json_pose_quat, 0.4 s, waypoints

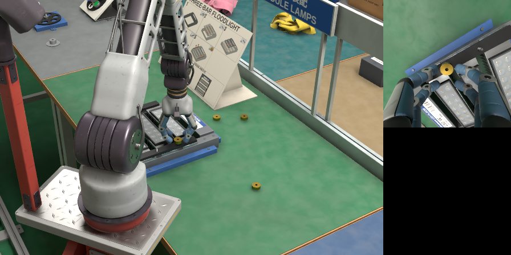R 701 50 77, 0 0 -100, -43 90 0, 31, tips 18 -23 147, 18 24 147, -18 23 146, -18 -23 147. Base. Camera -666 -590 1128, 76 33 -56, 40 -92 0
{"arm": {"position": [0.701, 0.050, 0.077], "rotation": [0.001, 0.219, -0.976, 0.000], "gripper": 0.031, "thumb": [0.018, -0.023, 0.147], "index": [0.018, 0.024, 0.147], "middle": [-0.018, 0.023, 0.146], "ring": [-0.018, -0.023, 0.147]}, "base": [0.000, 0.000, 0.000]}

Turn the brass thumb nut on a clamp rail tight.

{"arm": {"position": [0.689, 0.060, 0.076], "rotation": [0.001, 0.630, -0.776, 0.001], "gripper": 0.023, "thumb": [0.018, -0.018, 0.147], "index": [0.018, 0.019, 0.147], "middle": [-0.018, 0.019, 0.146], "ring": [-0.018, -0.018, 0.147]}}
